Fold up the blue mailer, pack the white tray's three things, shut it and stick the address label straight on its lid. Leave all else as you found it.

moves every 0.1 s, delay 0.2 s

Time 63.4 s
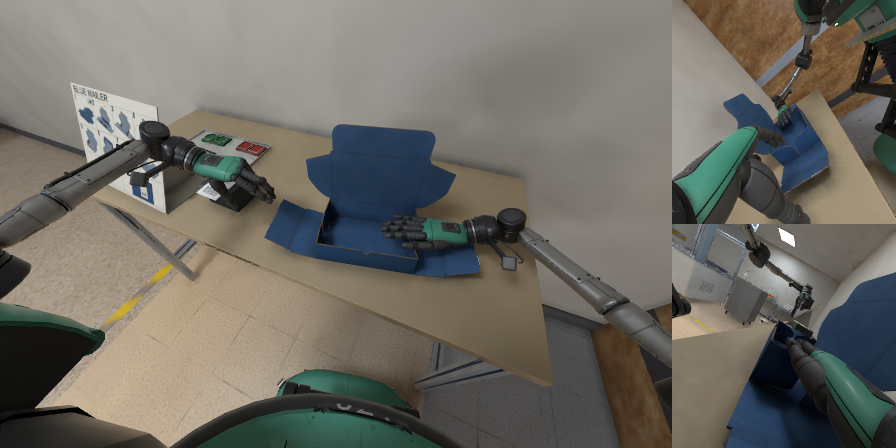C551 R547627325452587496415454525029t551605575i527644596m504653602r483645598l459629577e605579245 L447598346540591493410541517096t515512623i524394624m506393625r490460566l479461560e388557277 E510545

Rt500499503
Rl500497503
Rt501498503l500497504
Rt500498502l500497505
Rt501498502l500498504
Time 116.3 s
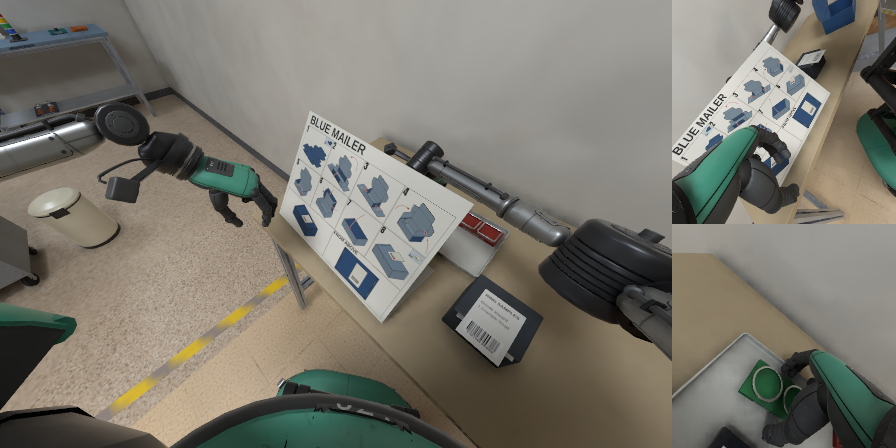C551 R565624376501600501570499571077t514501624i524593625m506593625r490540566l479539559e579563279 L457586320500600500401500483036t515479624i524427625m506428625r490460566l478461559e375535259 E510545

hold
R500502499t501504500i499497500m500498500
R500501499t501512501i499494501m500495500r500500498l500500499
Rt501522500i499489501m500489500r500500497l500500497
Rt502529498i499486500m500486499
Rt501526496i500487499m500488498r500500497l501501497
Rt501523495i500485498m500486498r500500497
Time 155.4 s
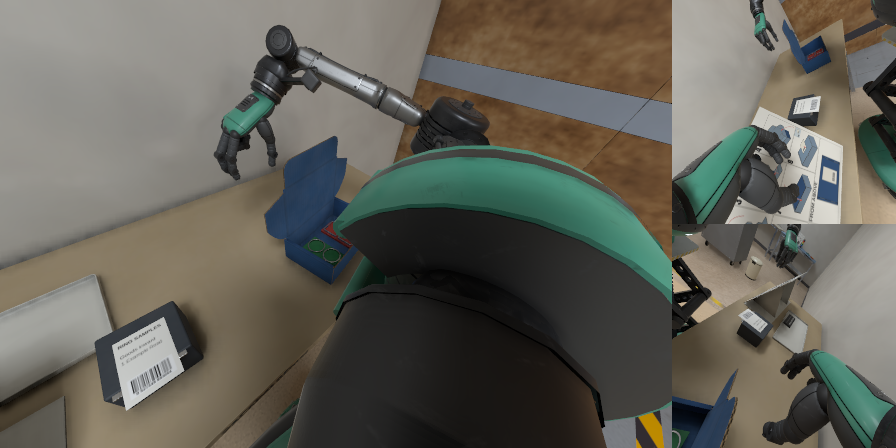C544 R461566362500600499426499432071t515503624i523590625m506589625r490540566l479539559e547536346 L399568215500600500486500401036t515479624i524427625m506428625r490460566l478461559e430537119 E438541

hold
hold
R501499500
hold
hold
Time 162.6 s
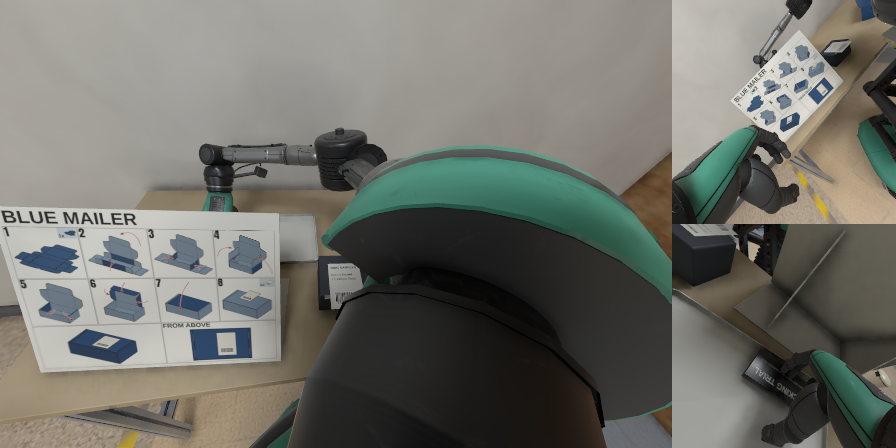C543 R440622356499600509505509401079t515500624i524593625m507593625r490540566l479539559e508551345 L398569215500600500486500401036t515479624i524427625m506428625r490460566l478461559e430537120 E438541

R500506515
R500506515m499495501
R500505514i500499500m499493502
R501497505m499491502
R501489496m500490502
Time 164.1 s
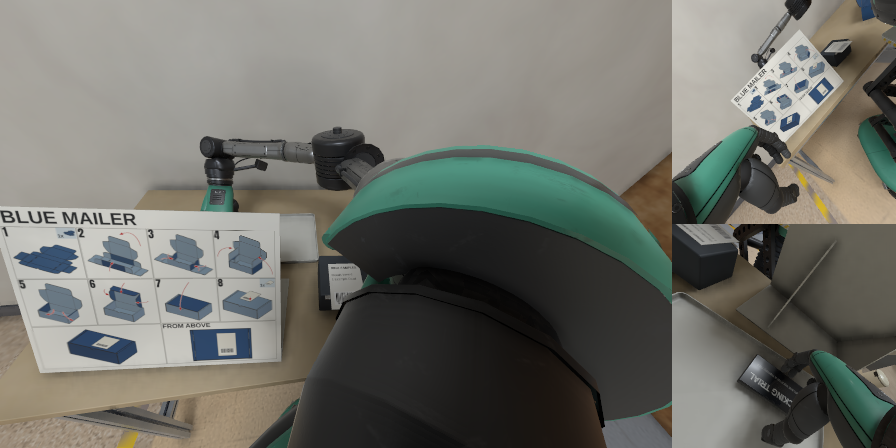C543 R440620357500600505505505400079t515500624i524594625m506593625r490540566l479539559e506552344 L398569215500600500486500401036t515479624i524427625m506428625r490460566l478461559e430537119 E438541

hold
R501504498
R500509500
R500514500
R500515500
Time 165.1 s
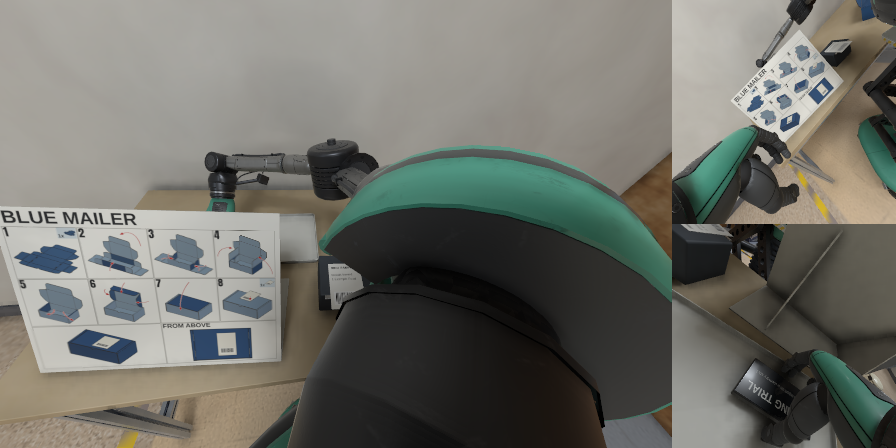C543 R440627353500600499504499400079t516499624i524594625m506593625r490540566l479539559e505556343 L398569215500600500486500401036t515479624i524427625m506428625r490460566l478461559e430537120 E438541

R500501500t499504500i500497500m500498500
R500500500t500509501i500496501m500496500r500500499l500500499
Rt500520501i500491501m500490500r500500497l500500498
Rt501529498i499487500m500486499l501500497
R501501500t501526497i499488499m500488498r500500497
Rt501523495i499486498m500487497r500500497l501501497
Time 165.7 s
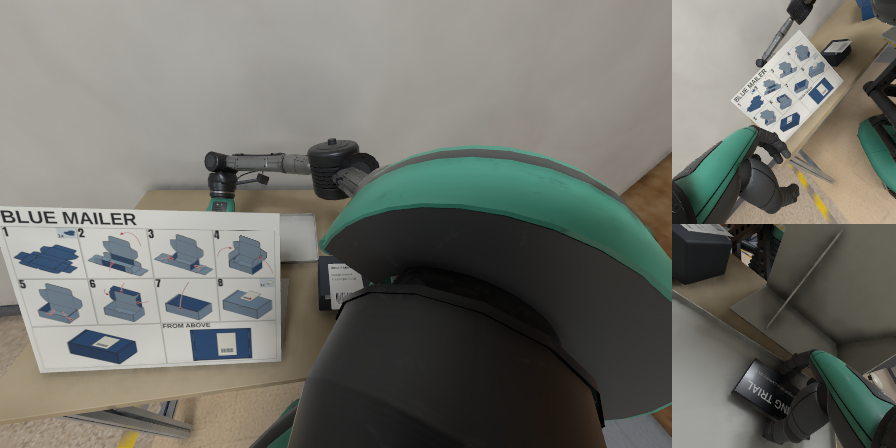C543 R440626353500600499504499400061t515510625i523586626m506586625r490540564l479539558e505555343 L398569215500600500486500401036t515479624i524427625m506428625r490460566l478461559e430537119 E438541

Rt501523495i500485498m500485497r500500497
Rt502524495i500485498m500485498r500500497l500500498
Rr500501497l500500498
Rl500500498
hold
Ri499487499r500501498l500501498
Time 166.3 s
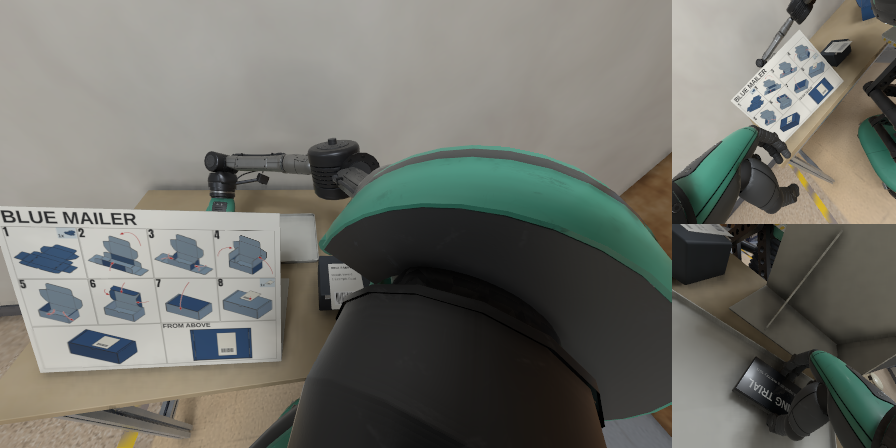C543 R440626353500600499504499400052t515514624i524582625m506582625r490540559l479540553e505555343 L398569215500600500486500401036t515479624i524427625m506428625r490460566l478461559e430537119 E438541

hold
R501496500
R501487500r499501499l500501499e503491503
R500473500
R500461500
R500453498500503500500
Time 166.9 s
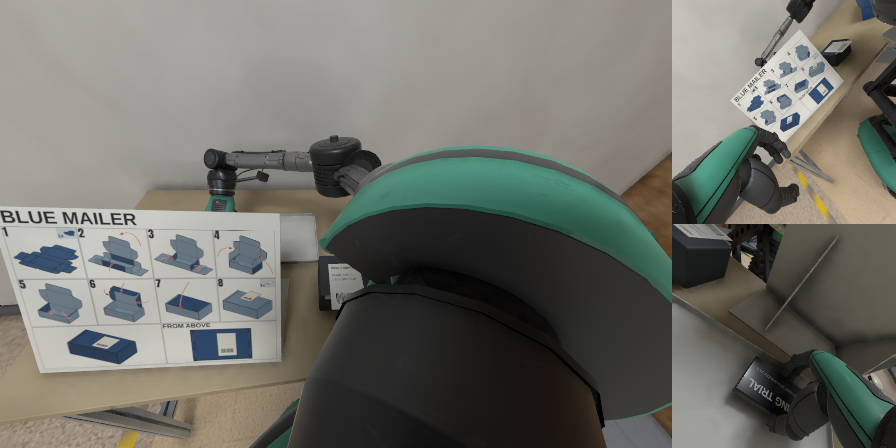C544 R440622353500600499504499400052t515514625i524582626m506582625r490542556l478542551e507553344 L398569215500600500486500401036t515479624i524427625m506428625r490460566l478461559e430537119 E438541

R499448495500509500500
R498447492500514500500
R498447490499517499500e522481506
R497447489499518499500e520480505
R497446488500519500500
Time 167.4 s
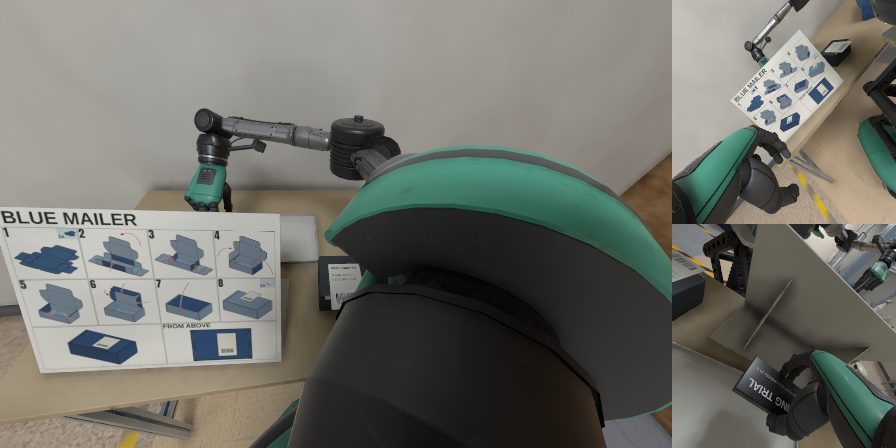C543 R440597350500600499487499401052t515514625i524582626m506582625r490542556l478542551e516544347 L398569215501600500486500401036t515479624i524427625m506428625r490460566l478461559e430537119 E438541

R497446488500519500500
R497446489500518500500
R497447489499518500500
R498447489499518500500
R497450485500518500500e507485500
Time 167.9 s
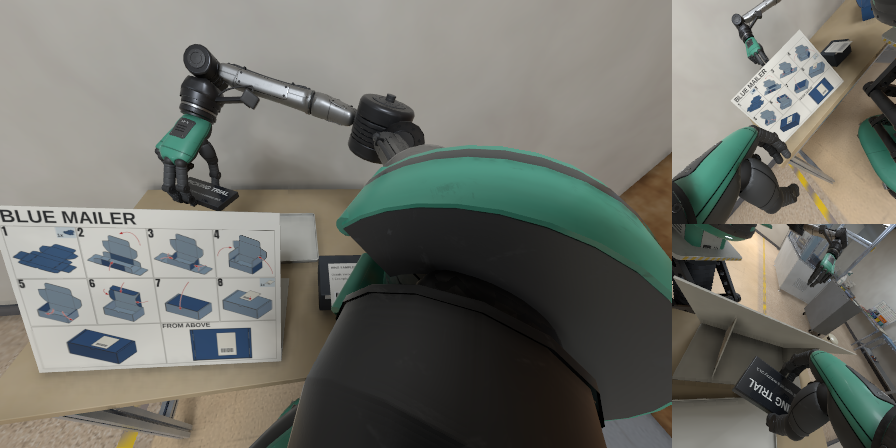C544 R438569344500600500456500410052t515514625i524582626m506582625r490542556l478542551e524536348 L399568215500600500486500401036t515479624i524427625m506428625r490460566l478461559e430537119 E438541

R495454480500518500500e508485499
R493462471500518500500
R492469463500519500500
R493480467500515500500
R496489482
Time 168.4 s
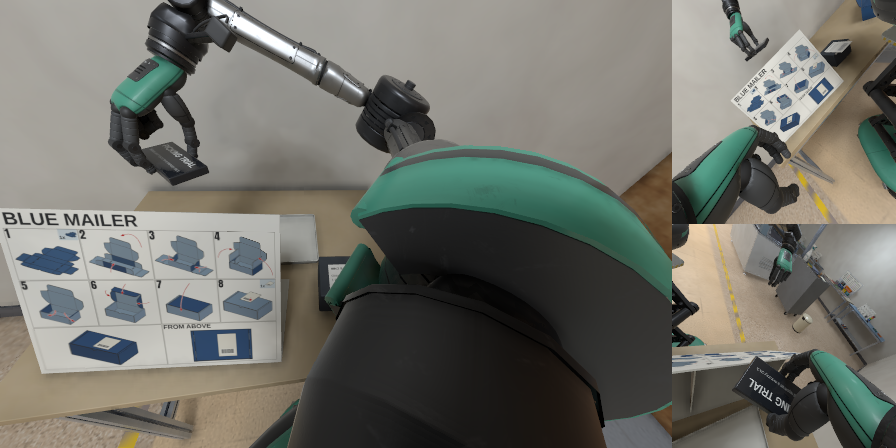C543 R435549333500600500430500428052t515514625i524582626m506582625r490542556l478542551e527531348 L398569215500600500485500401036t515479624i524427625m506428625r490460566l478461559e430537119 E438541

R499497495499502500500
hold
hold
R500500500
B497498498
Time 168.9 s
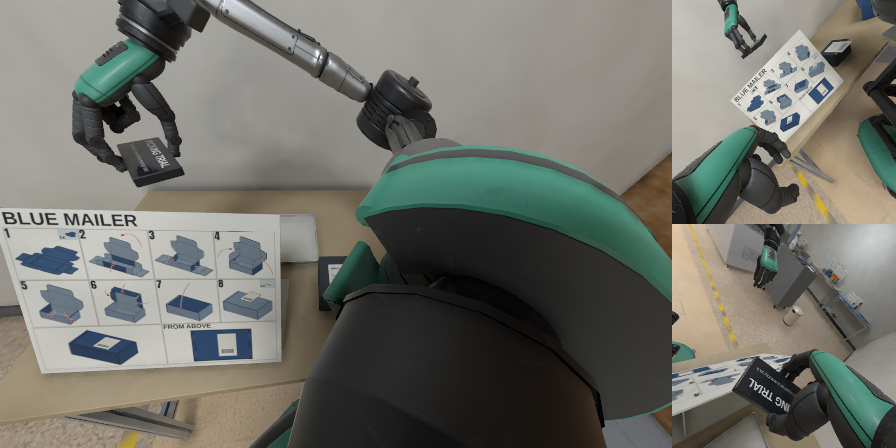C543 R434546328500600500425500434052t515514625i524582626m506582625r490542556l478542551e527530348 L398569215500600500486500401036t515479624i524427625m506428625r490460566l478461559e430537119 E438541

B491493493
B483488487
B477484482
B470480477
B464475472
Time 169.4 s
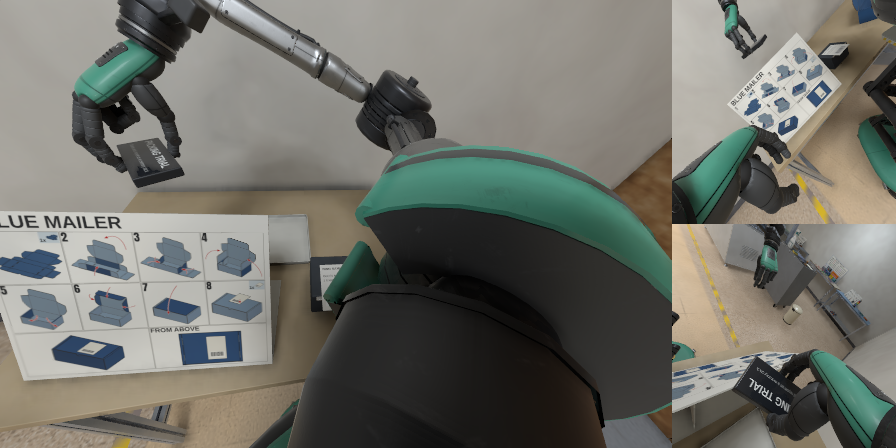C543 R434547328500600500425500433052t515514625i524582626m506582625r490542556l478542551e527530348 L398569215501600500486500401036t515479624i524427625m506428625r490460566l478461559e431537119 E438541

B459472468
B456470466
B453468463
B450466462
B449466461
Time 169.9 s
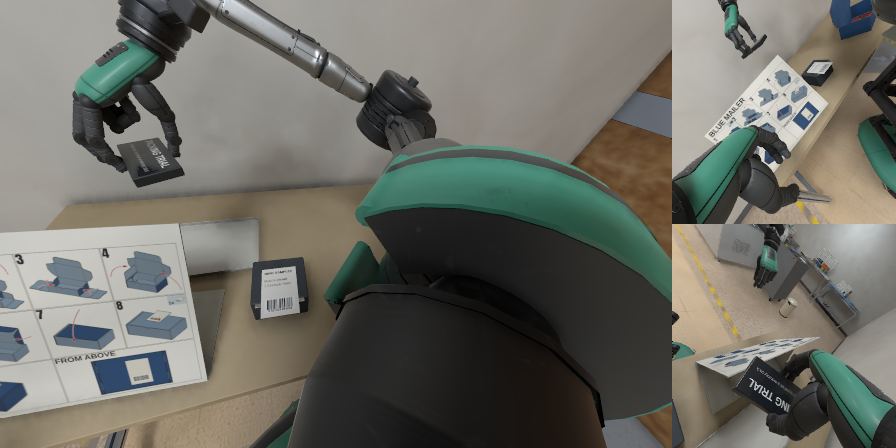C543 R434547328500600500425500433052t515514625i524582626m506582625r490542556l478542551e527530348 L398569215501600500486500401036t515479624i524427625m506428625r490460566l478461559e430537119 E438541

B450466462
B452467462
B454468464
Rt503526495m499486497r500501500 B457471467
B462474471
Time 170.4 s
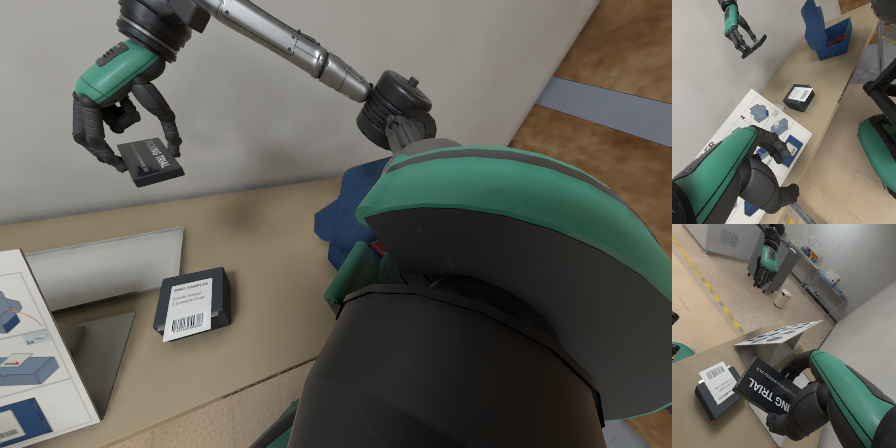C543 R434546328500600500425500433052t515514625i524582626m506582625r490542556l478542551e526530348 L398569215500600500486500401036t515479624i524427625m506428625r490460566l478461559e430537119 E438541

B467478475
B474482479
B480486484
B488491490
B494495495
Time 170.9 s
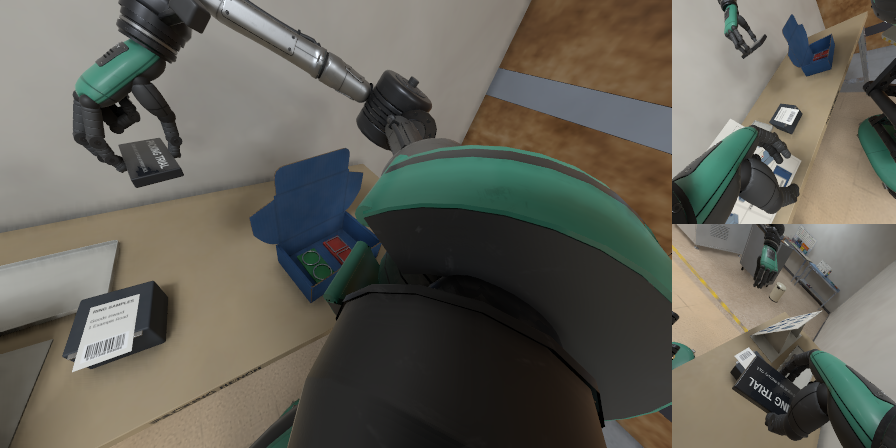C543 R434546328499600500425499434052t517514625i524582626m506581625r490543556l478542550e526530348 L398569215500600500486500401036t515479624i524427625m506428625r490460566l478461559e429537119 E438541

Rt500526495 B497496497
B495492494
B491486490
R504499502 B487480485
B483475480
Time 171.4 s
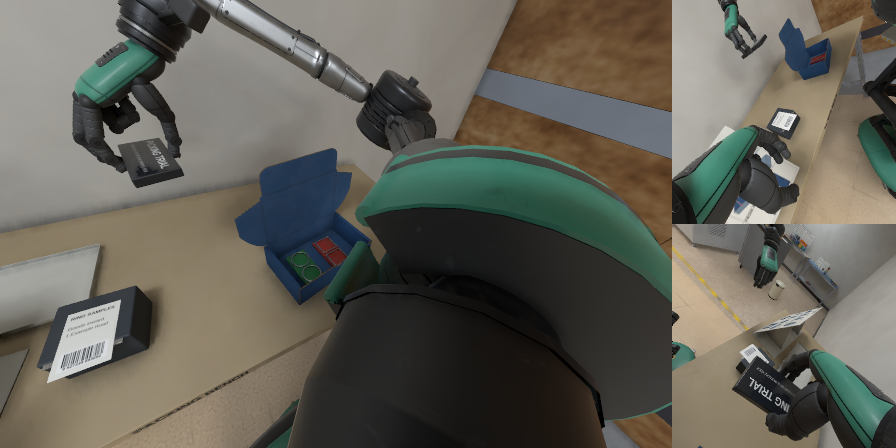C543 R434547328500600500425500433052t516514625i524582626m506581625r490543556l478542550e528530349 L399570215501600500486501401036t515479624i524427625m506428625r490460566l478461559e431537120 E438541

B479470476
B476465473
B473461470
B471458467
B470456466
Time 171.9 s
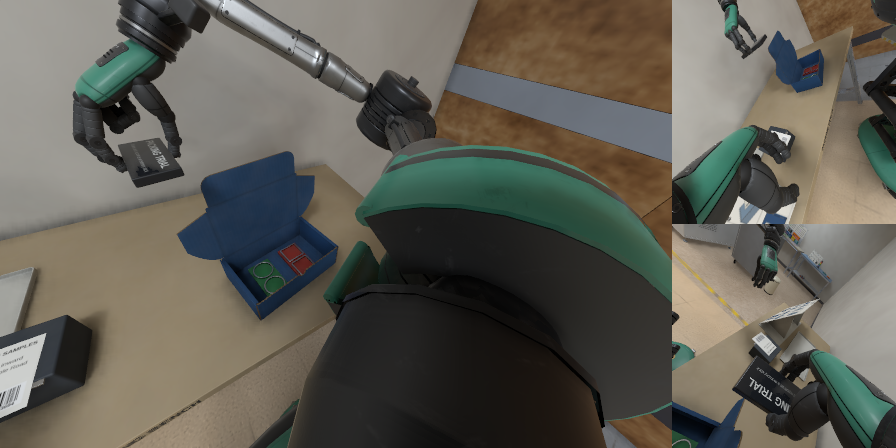C543 R434547328500600500425500433052t516514625i524582626m506581625r490543556l478542550e527530348 L398569215501600500486500401036t515479624i524427625m506428625r490460566l478461559e431537120 E438541

B469455465
B468454464
B468454464
B469456465
B470458466
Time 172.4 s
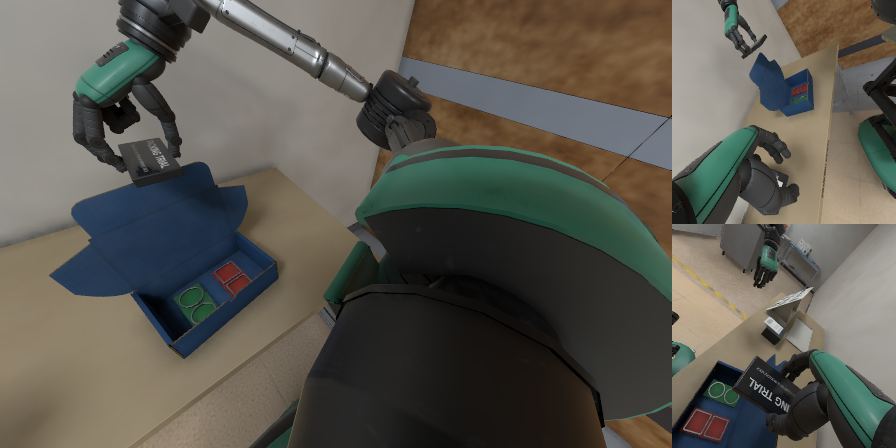C543 R434547328500600500425500433052t516514625i524582626m506581625r490543556l478542550e527530348 L398569215501600500486500401036t515479624i524427625m506428625r490460566l478461559e430537119 E438541

B472460469
B475463472
B478468475
B482473478
B485478483
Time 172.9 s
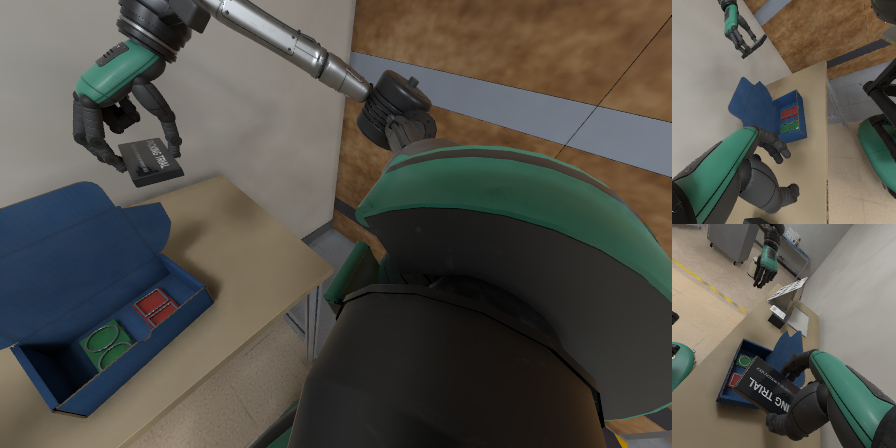C544 R434546328499600500425499434052t516514625i524582626m506581625r490543556l478542550e526530348 L398569215500600500485500401036t515479624i524427625m506428625r490460566l478461559e429537119 E438541

B489484487
B493490492
Rt500526494m500486496
hold
hold
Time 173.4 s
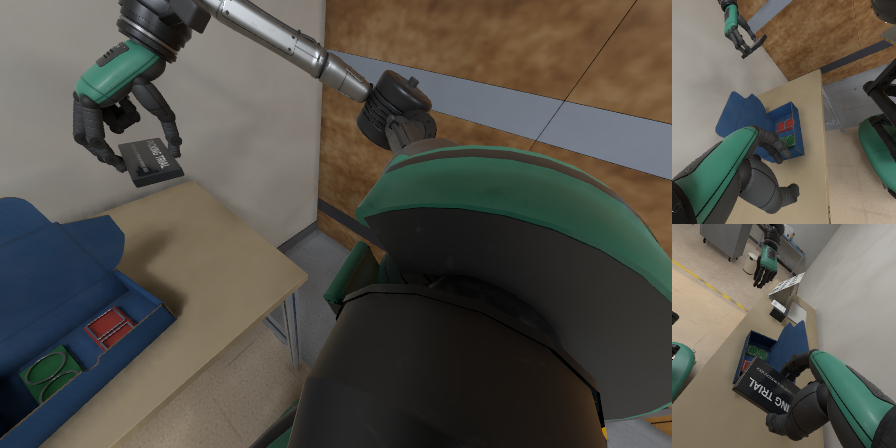C544 R434546328499600500425499434052t516514625i524582626m506581625r490543556l478542550e526530348 L398569215500600500485500401036t515479624i524427625m506428625r490460566l478461559e429537119 E438541

hold
hold
hold
E509500
E531500
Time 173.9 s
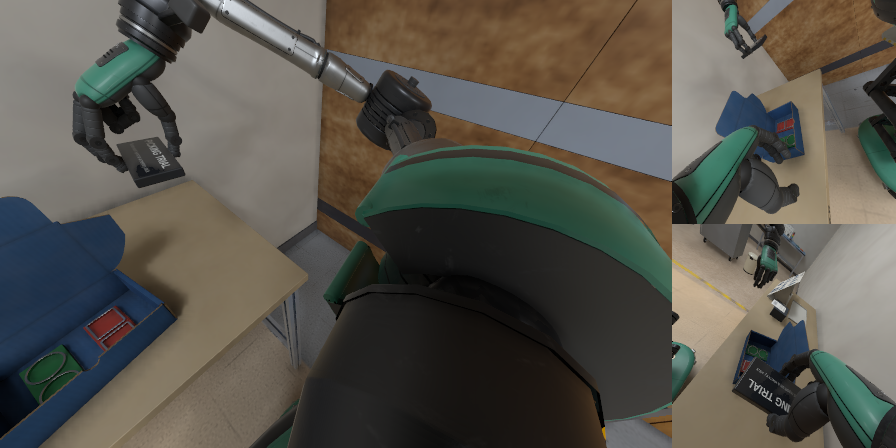C543 R434546328500600500425500433052t515514624i524581626m506581625r490543556l478542550e526530348 L398569215500600500486500401036t515479624i524427625m506428625r490460566l478461559e430537119 E438541

E564501
E599502
E628503
E645503
E650503
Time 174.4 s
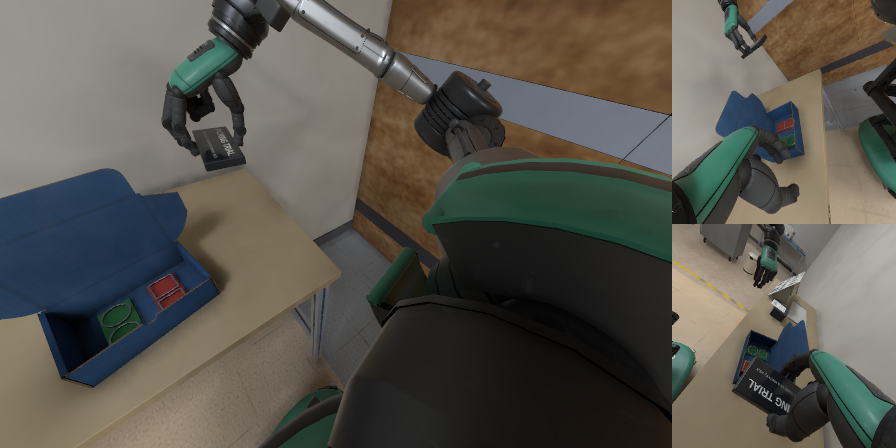C545 R470546344500600500408500461052t515514624i524581626m506581625r490543556l478542550e564529333 L400568249500600500454500411036t515479624i524427625m506428625r490460566l478461559e399536148 E457541

E641503
E620502
E587502
hold
hold
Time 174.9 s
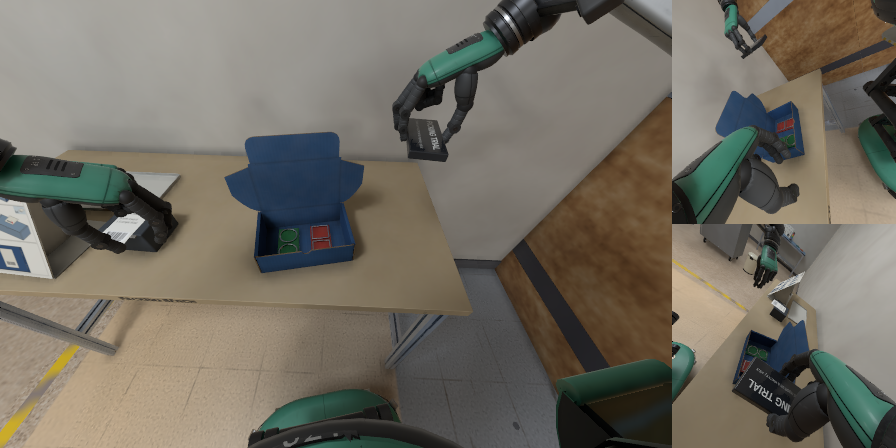C548 R550545336500600500404500528052t515514624i524581626m506581625r490543556l478542550e616528269 L436567307500600500408500460036t515479624i524427625m506428625r490460566l478461559e371535229 E496542

hold
hold
hold
Rt502526495i498488498
hold
R495504501500503500500
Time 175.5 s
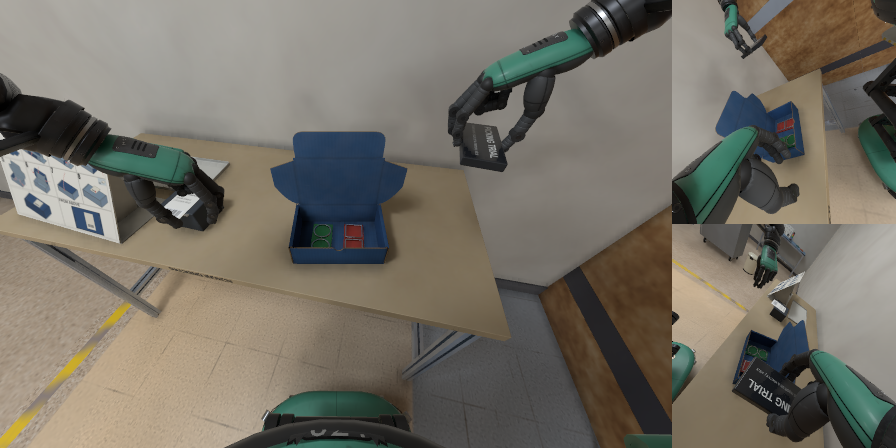C548 R559545332500600500407500536052t515514624i524581626m506581625r490543556l478542550e619528259 L442567312500600500406500467036t515479624i524427625m506428625r490460566l478461559e372535239 E500542

R483515503500510500500
R473525504500516500500
R468530505500518500500
R467530505500519500500
R467530506501519501500
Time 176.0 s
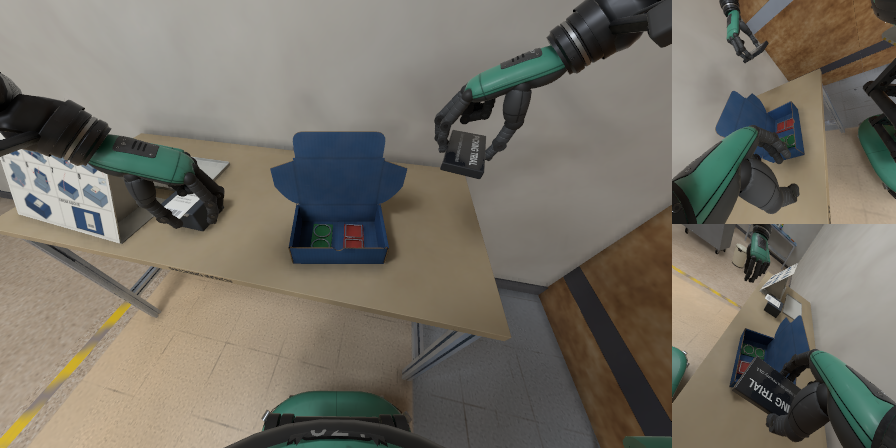C548 R552552333500600500413500549052t515514624i523581625m506581625r490543556l478542550e619530260 L442567312500600500406500467036t515479624i524427625m506428625r490460566l478461559e372535239 E500542

R467530505501520501500
R467530505501520500500
R467530505500519500500e487499519
R466530506501519500500e485502522
R466530506501519500500e481503525
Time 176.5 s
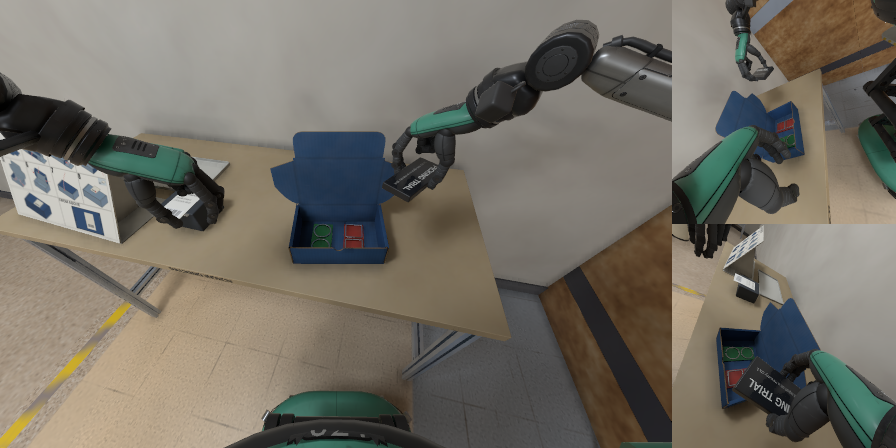C548 R535567337500600500434500575052t516514624i523581625m506581625r490543556l478542550e615531267 L442567312500600500406500467036t515479624i524427625m506428625r490460566l478461559e372535239 E500542

R467531505500520500500
R467529506501520500500
R467531506501520500500
R467531506501519500500
R467530506500519500500
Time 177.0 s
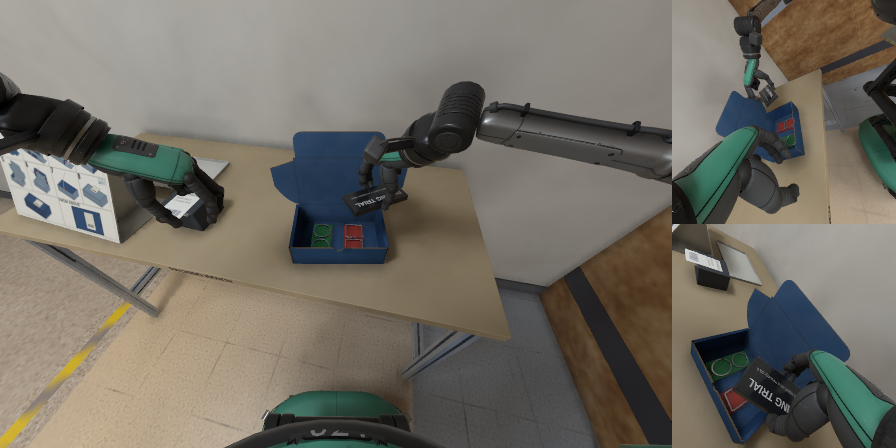C548 R519582340500600501463499593052t516514624i523581625m506581625r490543556l478542550e603534280 L442567312500600500406500467036t515479624i524427625m506428625r490460566l478461559e372535239 E500542

R467530506501520500500
R467530506501520500500e457513523
R472526504501517500500e461511518
R484515502
hold
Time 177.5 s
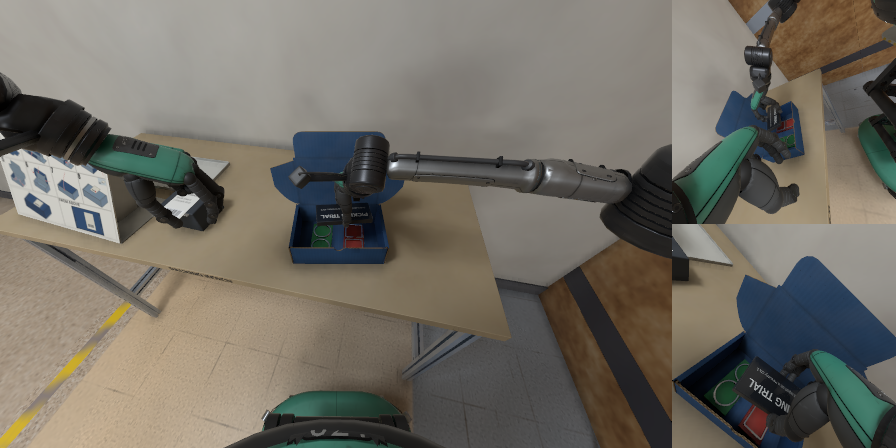C548 R502597343500600501496499600052t516514624i523581625m506581625r490543556l478542550e583541292 L442567312500600500406500467036t515479624i524427625m506428625r490460566l478461559e372535239 E500542

hold
R501499499500500500500t500526495i500488499
hold
R500500500
R503505504
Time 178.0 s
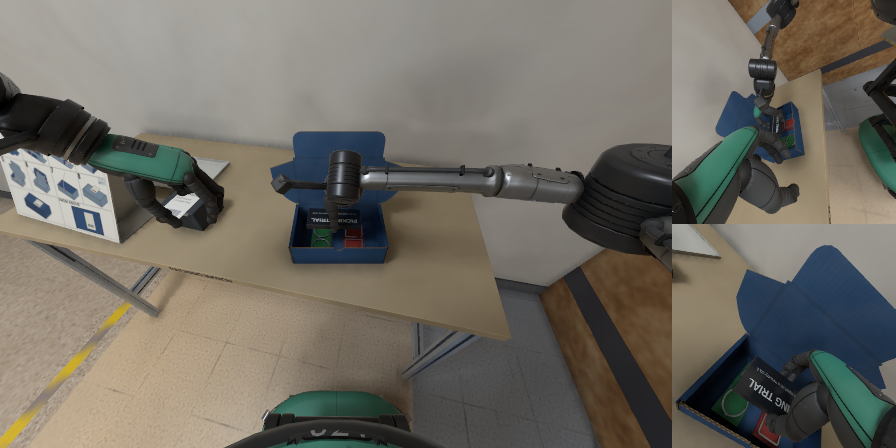C548 R500600343500600501501499600052t515514624i523581625m506581625r490543556l478542550e581542293 L442567312500600500406500467036t515479624i524427625m506428625r490460566l478461559e372535239 E500542

R507511508
R508519509
R506523507
R503527504
R501530501e496512499
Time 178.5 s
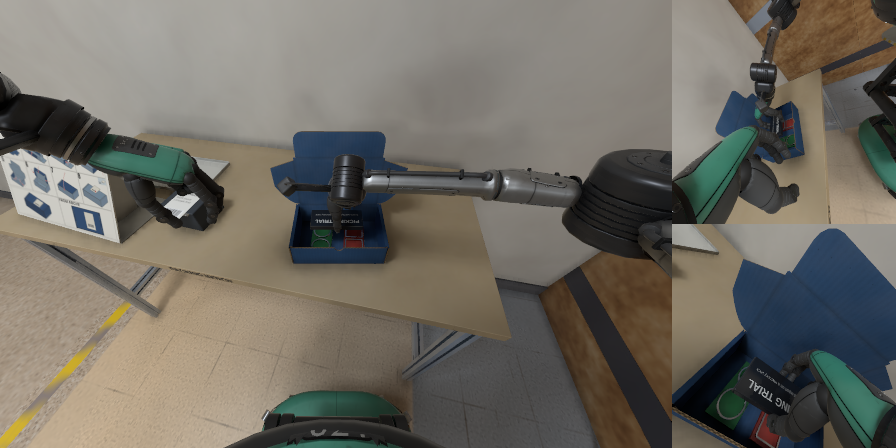C548 R502605346500600501501499600052t515514624i524581625m506581625r490543556l478542550e582545293 L442567312500600500406500467036t515479624i524427625m506428625r490460566l478461559e372535239 E500542

R500530500e496511499
R500527499e496511499
R500522499e497510499
R500516500
R500509500
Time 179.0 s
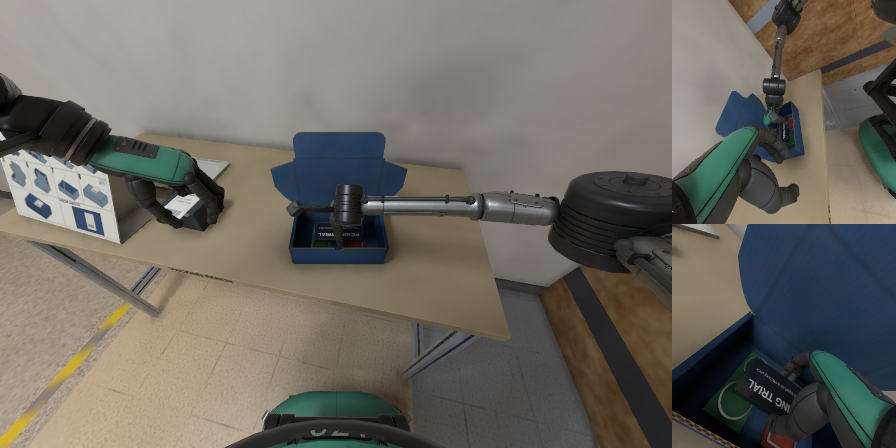C548 R503620347500600501501499600052t515514624i524581625m506581625r490543556l478542550e580551292 L442567312500600500406500467036t515479624i524427625m506428625r490460566l478461559e372535239 E500542

Rt502526495
hold
hold
R500502500t502522496i499490499m500488497
R500501500t501509499i500496500m500495499
Rt500499500i500501500m500501500
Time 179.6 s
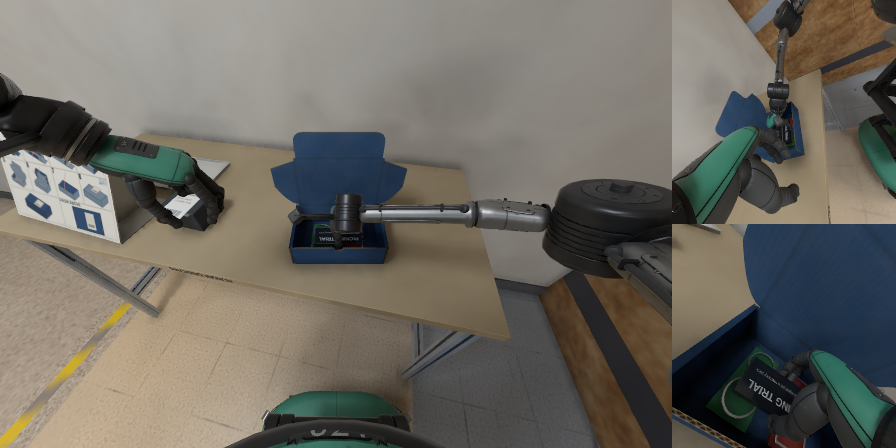C548 R502622347500600501501499600053t515513624i523581625m506581624r490543556l478542550e580552292 L442567312500600500406500467036t515479624i524427625m506428625r490460566l478461559e372535239 E500542

R500501500
Rt500499500i500502500m500502500
R500499500t500499500i500502500m500502500
R500491500t500496500i500504500m500504500
R501480500t500492500i500506500m500507501r500499502l500499501
R501467500t500494500m500505501r500498506l501498505
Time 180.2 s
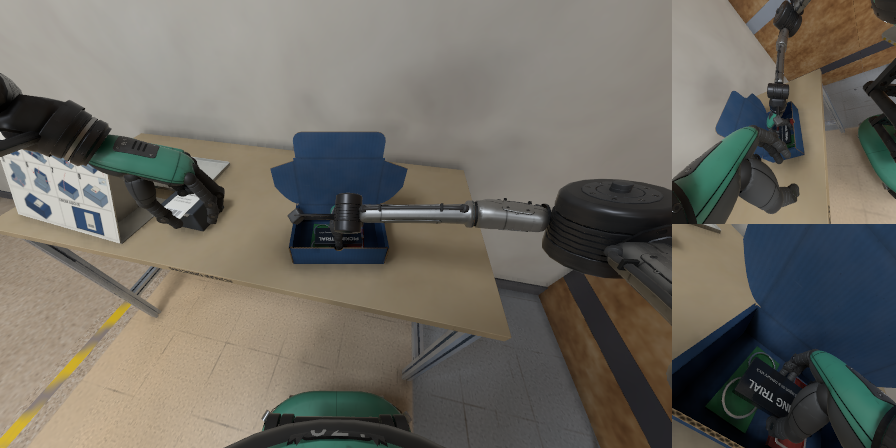C548 R502621347500600501501499600060t514510624i524584625m506584624r490543556l478542550e580551292 L442567312500600500406500467036t515479624i524427625m506428625r490460566l478461559e372535239 E500542

R500457500r500499504l500499504e506479502
R500451499t501500500r500497504l501499506e505476502
R500452499r500498504e505478501
R500469499l501499504e502486501
R500488500
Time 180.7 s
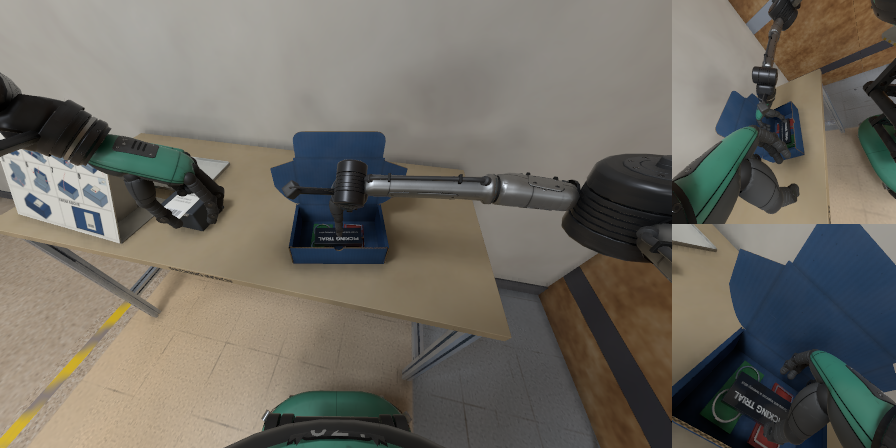C548 R503601347500600502501498600070t515504624i524589625m506589625r490539563l479539557e583542293 L442567312500600500406500467036t515479624i524427625m506428625r490460566l478461559e372535239 E500542

Rr500501501
Rr500501501
Rr500501501
R500489500502500500500t500501500 L506507505500502499500
R500470500505500500500t500508500i500497500m500497500l500500499 L517520516500505498500
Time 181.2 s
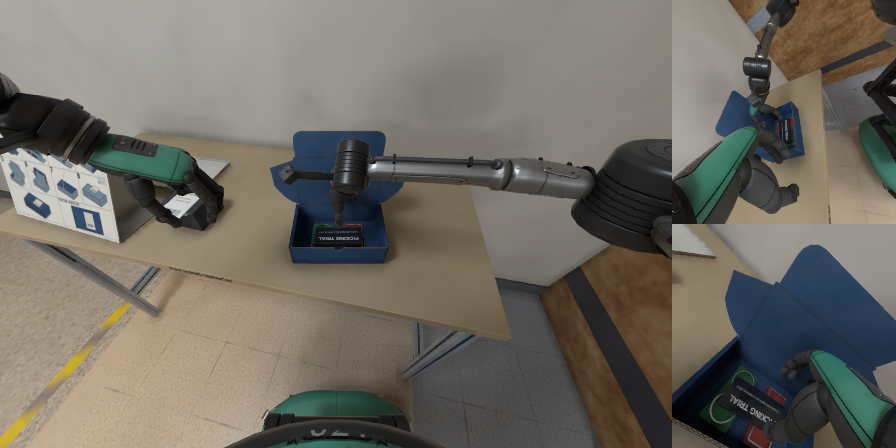C548 R503597347500600501501499600070t515504624i524589625m506589625r490540565l479539560e583540293 L442567311500600500406500467036t515479624i524427625m506428625r490460566l478461559e372535239 E500542

R500454501508500500500t500503500i500498500m500498500l500501500 L527532525500508498500t500499500i500501500
R500449501508500500500t500505500i500495500m500495500l500500501e505478498 L531536529501510498500
R500449501508500500500t500505500i500491500m500491500l500500501e504478498 L531536529501510497500m500501500
R500449501508500500500i500495500m500495500e502477498 L530535528501509497500
R500450500509500500500t500508500i500495500m500495500e501479498 L530535527502509497500
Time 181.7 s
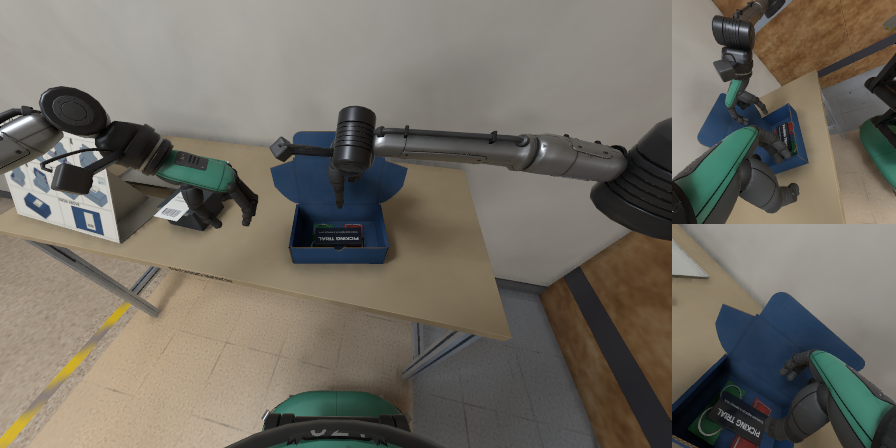C548 R503577348500599513501487599057t515511624i524583625m506583625r490540566l478539560e585532292 L454582323504600499402504480035t515478624i523428625m506428625r490460566l478461559e378546256 E500542

R500449501509500500500t500504500i500495500m500495500e499480498 L530535528502509497500
R500452503508500500500t500507500i500490500m500490500e498481498 L530536528501509497500t500499500i500501500
R500457507508500500500t500502500i500498500m500499500l501500499e498483498 L530536529501509497500
R500467515508500500500t500510499i500496499m500496499r500500499l501500498e497487499 L524529522501508498500
R500478525509500500500t500502500i500496500m500495500r500500501l501500500 L513515512
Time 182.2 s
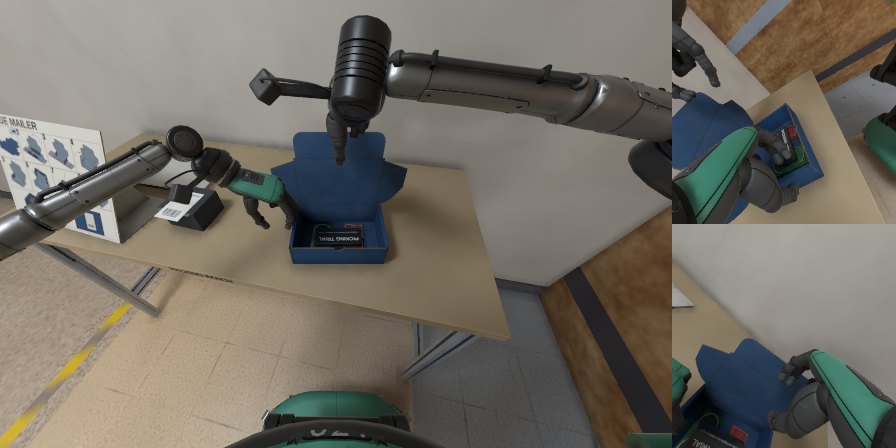C548 R503553350500596528501472596039t515520624i524573626m506574625r490540566l479539560e585523291 L470600337509600499401509496034t515478624i523429625m506428625r490460566l478461559e392558272 E500542

R500491534509500500500t500503500m500495500r500500501l500500501 L504503503502501499500
R499500541509500500500t500502500i500499500m500499500l500500501 L500499500
R500505536507500500500t501514497i499494498m500495498r500500498l500500498
R501504520t500501500i500498500m500499500r500500499l500500499
R501502506502500500500t500505499i500496500m500496499r500500498l500500499
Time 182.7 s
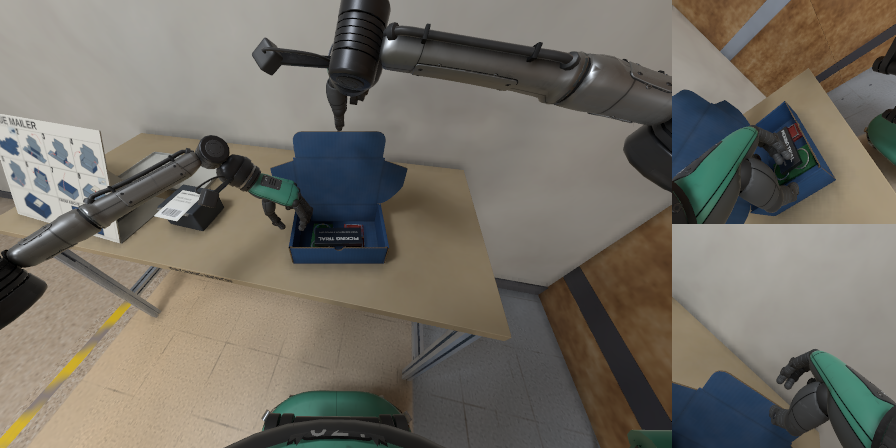C548 R503548367500591541501459591026t516528624i523568625m506569625r490540566l479539559e582523293 L473603340511599500401511499033t515477624i523429625m506429625r490460566l478461559e396560275 E500542

Rt499493502i501503501m500502501r500500501l500500501
Rt499495501
hold
hold
R500507499t500503500i500499500m500499500 L500509500t500498500
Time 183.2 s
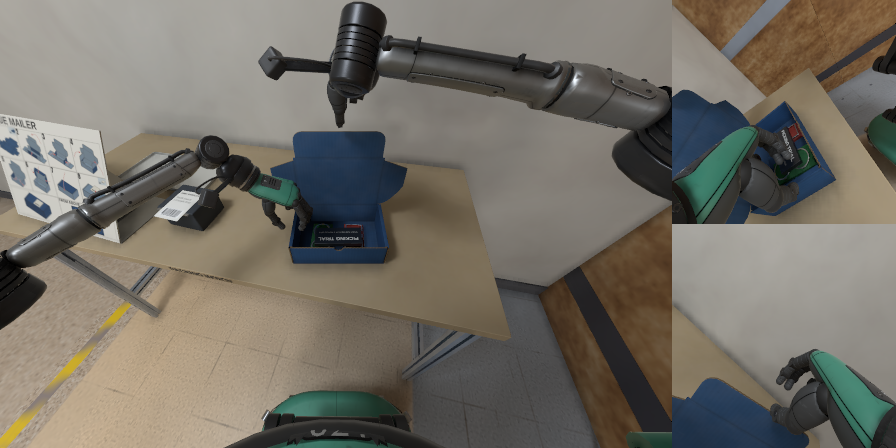C548 R503548368500591542501458591029t515525624i524569625m506569625r490540566l478539559e581524293 L473603340511599500401511499033t515477624i523429625m506428625r490460566l478461559e395560275 E500542

R500514499t501509498i499496499m500496499r500500499l500500499e501503500 L499518500t500492498i500503499m500503499r500500499l500500499
R500519499t500504500i500496500m500496500r500500501l501500500 L499524499t500497500i500503500m500504500r501500500l501500500
R500518499t501507498i499496499m500497499r500500499l501500499 L500523499t500493498i500504499m500503499r500500499l501500500
R500519499t500498501i500500501m500500501r500500501l500500501 L500524499t500502501i500500501m500500501r500500501l500500501
R500517499t500499500i500501500 L500522499t500499500i500500501m500501500
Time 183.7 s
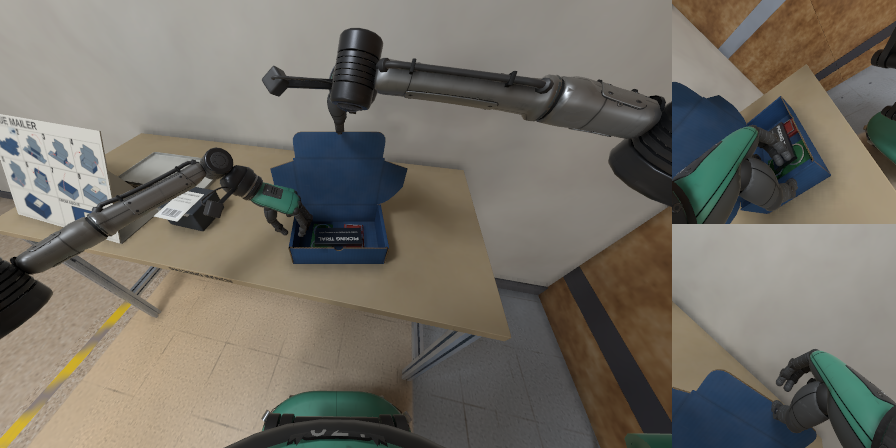C548 R503555368500591542501458591019t515531624i523565625m506565625r490540566l479539559e582526293 L473612339511599500401511500025t515472624i523432625m506432625r490460566l479461559e396563274 E500542

R500511499t501511497i500494498m500494498r500500499l500500499 L500514500t501488497i499506499m500506498r500500498l500500499
Rt500500501i500498500m500498500r500501500l501500500 L500505499t500500501i500502500m500501501r500500499l501500500
Rt500504499i500498500m500497499r500500499l501500499 Lt500497500i500504499m500502500
Rt501511496i499494499m500494498r500500497l500500498 Lt501490497i500507498m500505498r500499498l500500498
Rt499501501i500498501m500497501r500500501l500500501 Lt502477491i499513496m500512495r500500497
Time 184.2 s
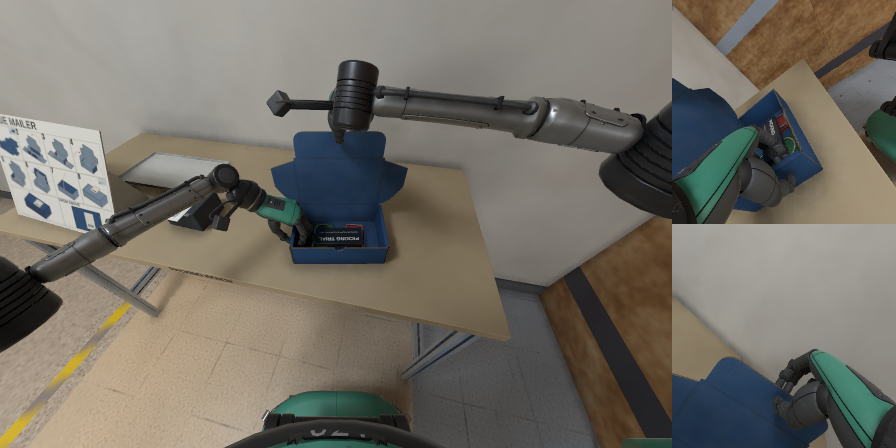C548 R503560368500591542501458591013t516535623i523562625m506562625r490540566l479539559e582528293 L473618339511599500401511499018t515468624i523436625m506434625r490460565l479461559e397566274 E500542

R500500500i501498501m500498502l500500501 Lt499506501i500498501m500499501r500500501l500500501
Rt499490503i501498501m500504502r500500502 Lt499505502i500497501
Ri500495500m500503500 Lt501491497i499504499m500503500r500500501l501500500
Ri500495500 Lt503473489i498513496m499512495r500500497l500500497
Ri500494500 Lt504470485i498516494m499515493l501500497
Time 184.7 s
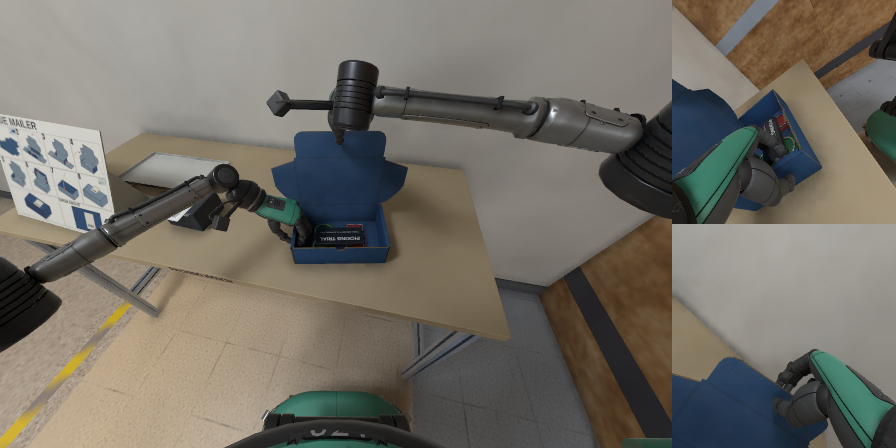C548 R503560368500591542501458591012t515533624i524557626m506561626r490540566l479539559e582528293 L473618339511599500401511499010t516463623i523439624m506438624r490460565l479461559e397566274 E500542

Rt501509498i499497499m500496499 Lr500500497l500500498
Rt502523492i497491495m499489495r500500497l500500498 Li498516493m500514493r500500497l501499498
Rt504534484i496486492m499484492 Lt503473486i497517493l500500498
Rt504531484i496483491m499486493r500500497l501500497 L500500500r500500497l500500498
Ri497481491r500500497 L500505500m498514494l500500498
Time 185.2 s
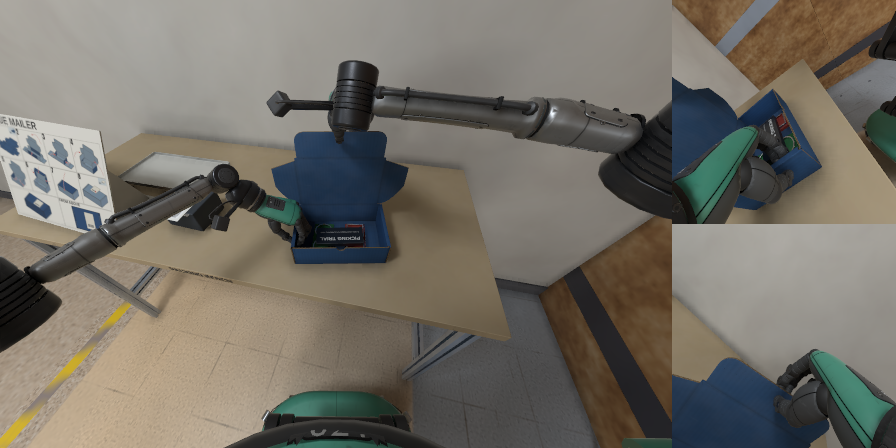C548 R503560368500591542501458591000t515540622i522553625m506555622r490540564l479539558e582528293 L473618339511599500401511499004t516459622i523441624m507441623r490460560l479460555e397566274 E500542

R500499499501500500500t504528486r500500497l501501498 L500509500
R500501493508500500500m500489494r500500497l500501498 L500509499r499499498l500499498
R500503486515500500500t504529485r500500497l500500498
R500506483518500500500l500500498e508507497 L499509500499500501500
R500509483519500500500r500501497l500501498e506508498 Lr500499499l500499499
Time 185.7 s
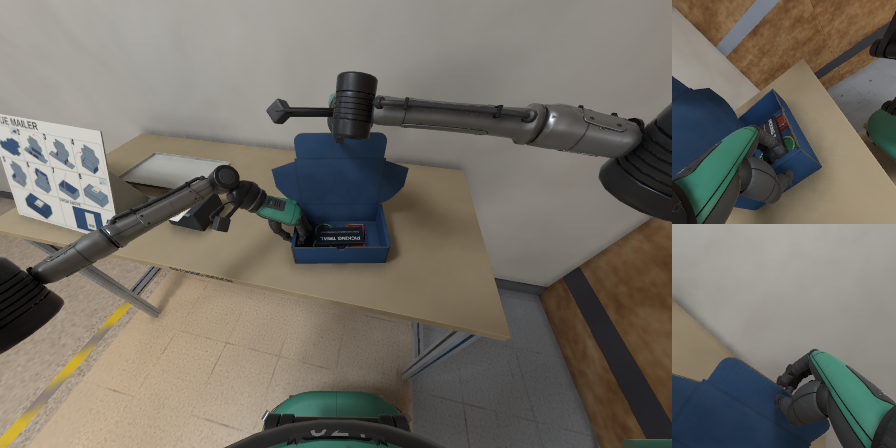C548 R503560365501586551501449586000t515541622i524552625m506554623r490540560l479540554e584530293 L473618340511599501401511500003t515459622i522441624m506441624r490459557l478459552e397566274 E500542

R499513484519500500500e501511500
R499518484519500500500
R499522486518500499500t504527486i495481490m499488493r499501499l500501499 Lr500498499
R499527488518500499500t504528485i496483492
R499532492517500499500
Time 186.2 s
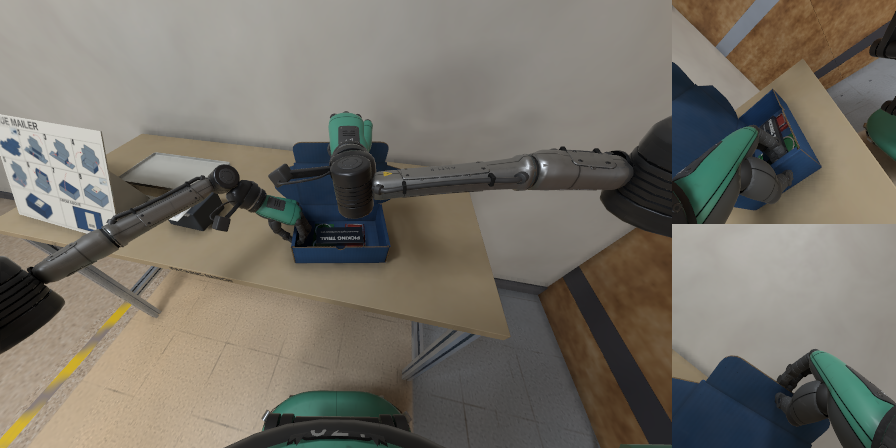C548 R503562358501563577502423563000t516543621i524554625m507556623r490541557l478541552e585535293 L473618340511599501401511500003t515459622i522441624m506441624r490458556l478458551e397566275 E500542

R499535496517500499500t504525486i495481491m498486493r500502499l500500499e487522504
R499535500517500499500e484521504
R499532503518500499500
R498530505518500499500t504527484m500488494e484529500
R498528507518499499500t504530483i493483492m500489495e485534498
